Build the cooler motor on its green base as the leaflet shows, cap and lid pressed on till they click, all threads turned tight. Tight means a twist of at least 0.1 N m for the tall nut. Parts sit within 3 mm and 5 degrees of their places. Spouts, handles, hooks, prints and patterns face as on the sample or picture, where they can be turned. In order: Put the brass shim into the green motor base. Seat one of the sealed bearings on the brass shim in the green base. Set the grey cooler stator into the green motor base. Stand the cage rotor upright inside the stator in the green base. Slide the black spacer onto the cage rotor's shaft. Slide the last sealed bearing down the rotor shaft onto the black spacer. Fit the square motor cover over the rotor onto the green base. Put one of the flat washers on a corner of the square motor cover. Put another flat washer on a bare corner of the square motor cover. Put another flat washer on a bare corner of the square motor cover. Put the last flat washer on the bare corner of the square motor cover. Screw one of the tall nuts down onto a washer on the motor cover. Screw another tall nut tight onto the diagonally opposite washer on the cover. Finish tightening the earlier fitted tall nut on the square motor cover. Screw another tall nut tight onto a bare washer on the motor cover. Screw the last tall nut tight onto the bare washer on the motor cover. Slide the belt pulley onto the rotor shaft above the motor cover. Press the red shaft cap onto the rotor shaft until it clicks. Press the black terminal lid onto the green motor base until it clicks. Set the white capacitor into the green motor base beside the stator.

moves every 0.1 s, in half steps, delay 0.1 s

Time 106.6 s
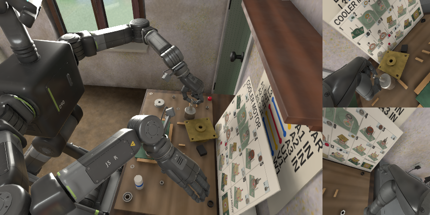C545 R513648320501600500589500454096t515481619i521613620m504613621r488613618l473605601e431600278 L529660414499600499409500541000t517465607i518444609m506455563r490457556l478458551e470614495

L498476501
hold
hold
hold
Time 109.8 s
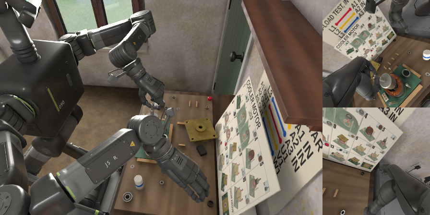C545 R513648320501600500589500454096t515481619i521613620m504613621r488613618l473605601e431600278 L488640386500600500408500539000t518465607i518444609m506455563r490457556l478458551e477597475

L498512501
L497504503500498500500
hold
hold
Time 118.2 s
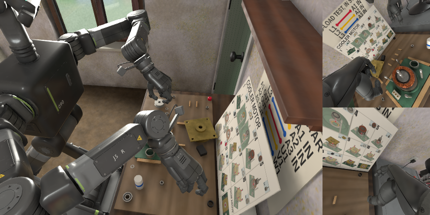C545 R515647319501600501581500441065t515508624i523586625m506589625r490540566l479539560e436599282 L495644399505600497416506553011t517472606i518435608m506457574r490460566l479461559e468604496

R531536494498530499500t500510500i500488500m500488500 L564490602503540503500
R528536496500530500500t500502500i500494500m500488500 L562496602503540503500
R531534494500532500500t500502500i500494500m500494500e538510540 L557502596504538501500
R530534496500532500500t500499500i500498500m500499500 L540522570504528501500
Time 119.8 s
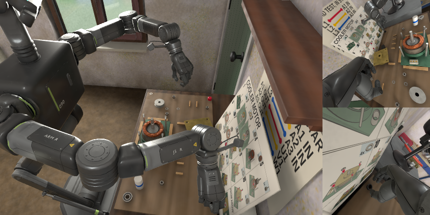C545 R537675317500600500515500401027t515526624i524568625m506568625r490540566l478539559e459615313 L516648433500600500447500585011t517472606i517435608m506457574r490460566l479461559e455611513

R498500499500502500500
hold
hold
hold
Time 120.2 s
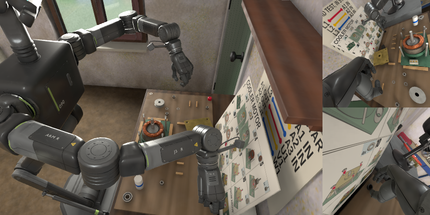C545 R537676317500600499513499401027t515526624i524568625m506568625r490540566l478539559e460615315 L516648433500600500447500585011t517472606i517435608m506457574r490460566l479461559e455610513

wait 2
R497498497 L499498498
hold
R497498497
hold
L497496497
hold
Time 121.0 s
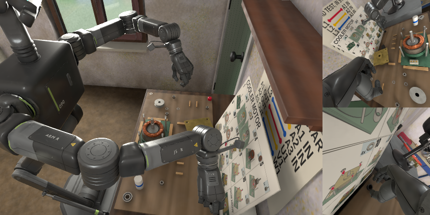C545 R537676317500600499513499401027t515526624i524568625m506568625r490540566l478539559e460615314 L516648433500600500447500585011t517472606i517435608m506457574r490460566l479461559e455611513

R498500499
R498512499
R500526500
R498532499
R498530499
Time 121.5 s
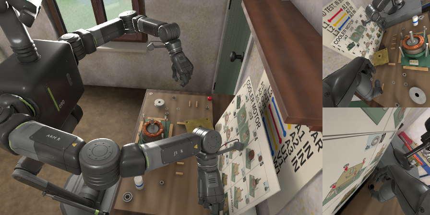C545 R537679317500600500513500401027t515526624i524568625m506568625r490540566l478539559e460617315 L516648432500600500447500585011t517472606i517435608m506457574r490460566l479461559e455610513

R499516498
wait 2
Rt500501500i500501500m500499500
Rt500506500i500496500m500495500
hold
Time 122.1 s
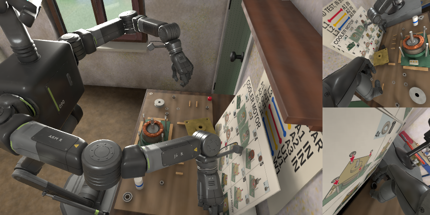C545 R537683317500600499513499401027t515526624i524568625m506568625r490540566l478539559e460619316 L516648432500600500447500585011t517472606i517435608m506457574r490460566l479461559e455610513

Rt500505500m500495500
Rt500504500i500496500m500495500
Rt500504500i500496500m500495500
Rt500499500m500500499
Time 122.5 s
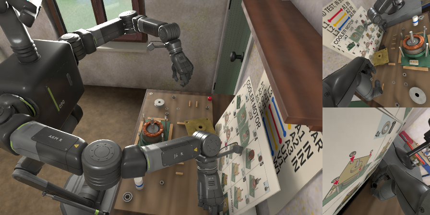C545 R537683317500600500513499401017t515531625i524564625m506562626r490540566l478539559e460619316 L516648432500600500447500585011t517472606i517435608m506457574r490460566l479461559e455610513

Ri500496500m500501499
Rt500505499i500499500m500496499
Rt501511497i499498499m500494498r500501498l501500498
Rt501512497r500500497
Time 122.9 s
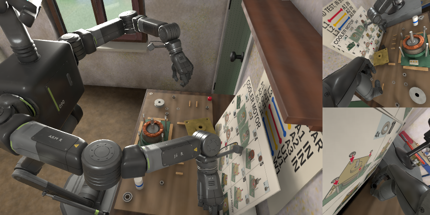C545 R537683317500600500513499401016t515530625i524560625m506562625r490540566l478539559e460619316 L516648432500600500447500585011t517472606i517435608m506457574r490460566l479461559e455610513

Rt501510497l501500497
Ri500497499r500500497
R496494499m499494498r500500497l501500498
R496488499r500500497l501500498
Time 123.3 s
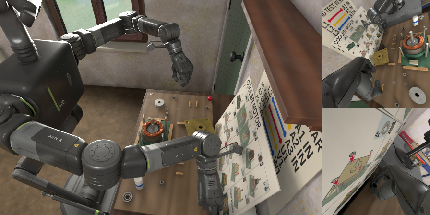C545 R537683317500600500513499401014t515533624i523562625m507561625r490540563l479539557e460619316 L516648432500600500447500585011t517472606i517435608m506457574r490460566l479461559e455610513

R499478498i499496499r500500497l500500498e498482499
R499468498l500500498
R498470499t500509498r500501497l500500498
R496482499t500510498l500501498
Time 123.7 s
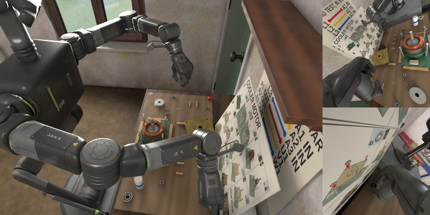C545 R537680316500600499513499401014t515533624i524561625m506561625r490540560l479539554e460616315 L516648432500600500447500585011t517472606i517435608m506457574r490460566l479461559e455610513

Rt500510497r500501498l500501498
Rm500494498
Rt500511497r499501499l500501499
R498494501t501508498i500497499
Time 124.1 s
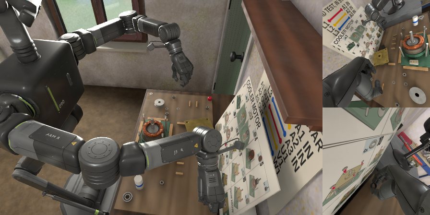C545 R537677317500600500513499401008t515536623i523560625m506558625r490541557l479540552e460615315 L516648432500600500447500585011t517472606i517435608m506457574r490460566l479461559e455610513

R494474507501498498500t501504499m500498499r499501499l500501499
R485454516501492498500t500494503i501501501m500501502r500499509l501498508
R468444538500482500500t499496503i501499502m500499502
R450450563500472500500t499497502
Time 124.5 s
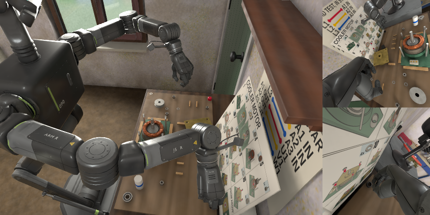C545 R537674318501600500514500401000t516544621i523557624m506554623r490542557l478541551e459613313 L516648432500600500447500585011t517472606i517435608m506457574r490460566l479461559e455610513

R440456578500466500500t500503500i500496500m500496500
R444464569502468501500t500504500i500493499m500496500e488472476 L498498499
R467480540501482502500t500503499i499497499m500499499
R488492511t501507498i499496499m500497499r500500498l500500498
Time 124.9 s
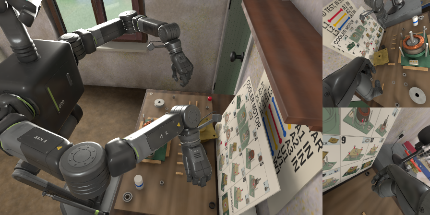C545 R526664332501600500535499406000t515541624i524554625m506552625r490540566l479539559e455607305 L516648432500600500447500585011t517472606i517435608m506457574r490460566l479461559e455610513

Rt501512496i498495498m500495497r500500497l500500497
Rl501500497
Rt500502499i500498499m500498499r500500497l501501497
R499496496i500499500m500499500l501500498
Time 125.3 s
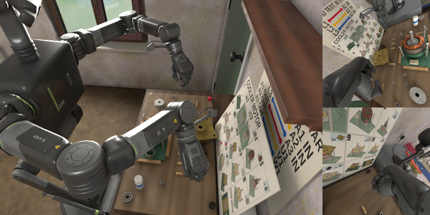C545 R525663333500600500537500407000t515544624i523552625m506551625r490540563l479539557e455606305 L516648433500600500447500585011t517472606i517435608m506457574r490460566l479461559e455610513

R506492487500504500500t500496500i500503500m500504500r500500499l501500500
R516492473500510500500t500489501i501510501m500511501r500500502l500500502
R532510455500520500500t500484501i500515501m500515501r500501504l500500502
R543532438500526500500i500512500m500513500
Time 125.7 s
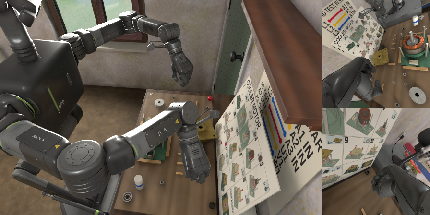C545 R526663332500600500536500407000t515542624i524554625m506553625r490540562l480539556e456606306 L516648433500600500447500585011t517472606i517435608m506457574r490460566l479461559e455610513

R548548431500528500500t500492500r500500502l500500502
R544548436501524498500r500499501
R529542457501516498500i500501500r500499501l500500502
R513534477501510498500
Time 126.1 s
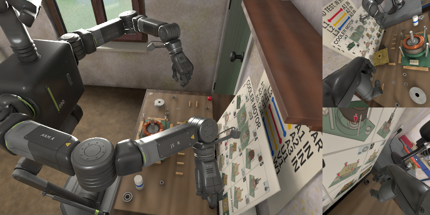C545 R536671319499600500517500401026t515527624i524567625m506568625r490541565l479539558e459612312 L516648432500600500447500585011t517472606i517435608m506457574r490460566l479461559e455610513

R503520490
R499510498
hold
R499500498
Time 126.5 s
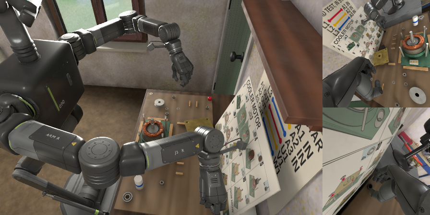C545 R538676316500600501513501401027t515526624i524567625m506568625r490540566l479539559e460615315 L516648433500600500447500585011t517472606i517435608m506457574r490460566l479461559e455610513

hold
hold
hold
R499512498
R499526496
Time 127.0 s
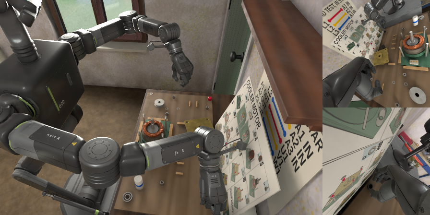C545 R538676316500600500513500401027t515526624i524567625m506568625r490540566l479539559e460616315 L516648433500600500447500585011t517472606i517435608m506457574r490460566l479461559e455610513

R499534496
R499530498
R498516499
hold
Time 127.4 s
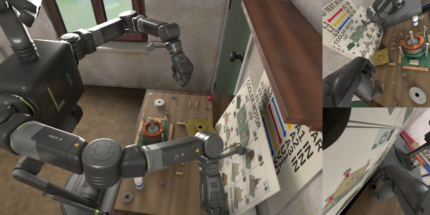C545 R538681315500600501513501401027t515526624i524567625m506568625r490540566l479539559e460619316 L516648433500600500447500585011t517472606i517435608m506457574r490460566l479461559e455610513

hold
hold
R497500497t500505500i500495500m500496500
hold
Ri500495500m500496500
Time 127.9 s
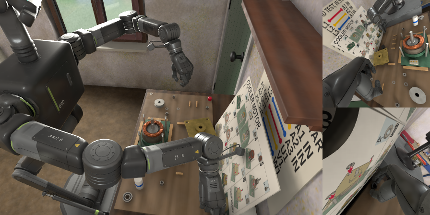C545 R538683315500600501513501401024t515527625i524565625m506566625r490540566l479539559e460620317 L516648433500600500447500585011t517472606i517435608m506457574r490460566l479461559e455610513

Rt500506500i500495500m500496500
R499502498i500495500m500496500
R499500498t500506500i500495500m500496501
R496494499t500503499i500499500m500495500
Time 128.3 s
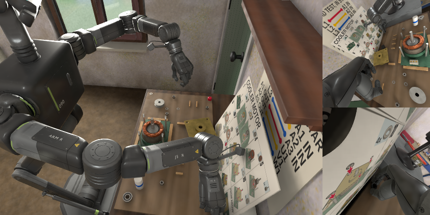C545 R538683315500600501513501401016t515530625i524560626m506562625r490540566l479539559e460620317 L516648433500600500447500585011t517472606i517435608m506457574r490460566l479461559e455610513

R494486498t500506498i500498499m500499499
R492472500t501511497i499495498m500497498r500500499l500500499e498478491
R487464500t501515495i499493497m500496497r500500497l500500497
R490472499t502516495i498492497m500494497l501500497
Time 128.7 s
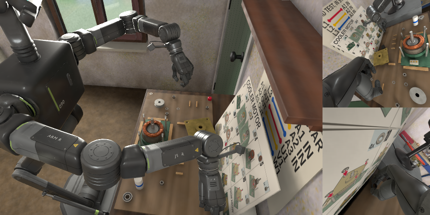C545 R538680315500600501513501401014t515532625i524559626m506561625r490540566l479539559e460618315 L516648432500600500447500585011t517472606i517435608m506457574r490460566l479461559e455610513

Rt502515496r500500497
R498496499t502514496i498492498m499493497r500500497l501501498
Rl500500498
Rr500500497l500500498
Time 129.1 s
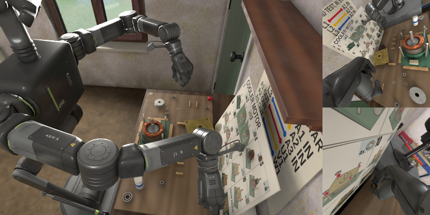C545 R537677315500600501513500401013t515532625i524559626m506561625r490540562l479540556e459615314 L516648433500600500447500585011t517472606i517435608m506457574r490460566l479461559e455610513

R496486501r500500497l500500498
R490466507500496500500
R478450525500488500500r500501497l500501498
R460446551500478500500
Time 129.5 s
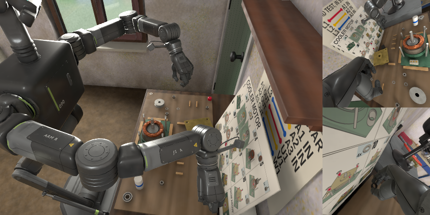C545 R536673317500600500515500401013t515532625i524559626m506561625r490540559l479540553e459614313 L516648433500600500447500585011t517472606i517435608m506457574r490460566l479461559e455610513

R446452572500470500500
R438456582500464500500r500501499l500501499e486466471
R438460584499462502500e487466480
R435462585499464502500e489470486
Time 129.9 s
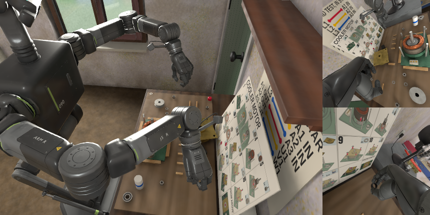C545 R526664331501600500535500406013t515532625i524559626m506561625r490541557l478541552e455608305 L516648433500600500447500585011t517472606i517435608m506457574r490460566l479461559e455610513

R435462585502464501500r499501499l500501499e495478494
R437462586502464501500e496476499
R438462584501462502500
R437460586499462502500
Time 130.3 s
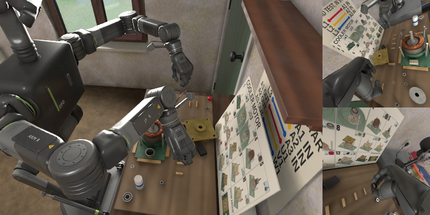C545 R513657348501600500558500418013t515532625i524559626m506561625r490542556l478542551e454602303 L516648433500600500447500585011t517472606i517435608m506457574r490460566l479461559e455611513

R435462585502464501500
R437460586502464501500e508472523
R438460584502464501500e503448532
R437462586500462500500e504446537
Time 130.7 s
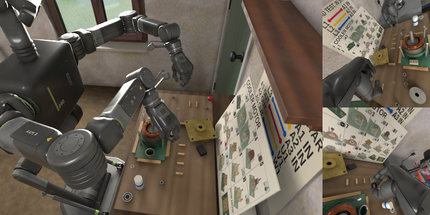C545 R501649366500600500576500435013t515532625i524559626m506561625r490542556l478542551e455597306 L516648433500600500447500585011t517472606i517435608m506457574r490460566l479461559e455610513

R436466581499464502500e505458539
R439470580499464502500
R450490563502472501500
R469514541502482501500
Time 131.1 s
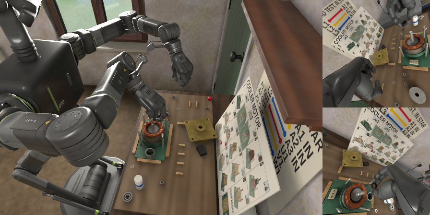C545 R489643382500600499590500456013t515532625i524559626m506561625r490542556l478542551e456588314 L516648433500600500447500585011t517472606i517435608m506457574r490460566l479461559e455610513

R487526517
R494520505
hold
R496500499500498500500
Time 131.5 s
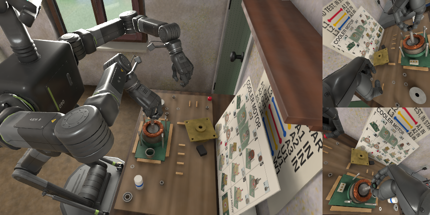C545 R487647386500600500592500461013t515532625i524559626m506561625r490542556l478542551e457590317 L516648433500600500447500585011t517472606i517435608m506457574r490460566l479461559e456611513

hold
hold
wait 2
R496510499
R496518499
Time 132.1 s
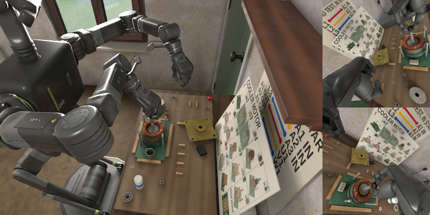C545 R486647386500600500592500462013t515532625i524559626m506561625r490542556l478542551e457590317 L516648433500600500447500585011t517472606i517435608m506457574r490460566l479461559e455610513

R496522501
R496518499
hold
Ri498491497m500494498r500501500
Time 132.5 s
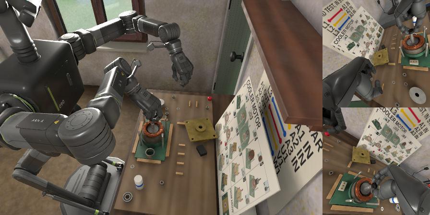C545 R486651386499600500592500462013t515532625i524559626m506561625r490542556l478542551e458593317 L516648433500600500447500585011t517472606i517435608m506457574r490460566l479461559e455611513

R499498498
hold
hold
R498514499
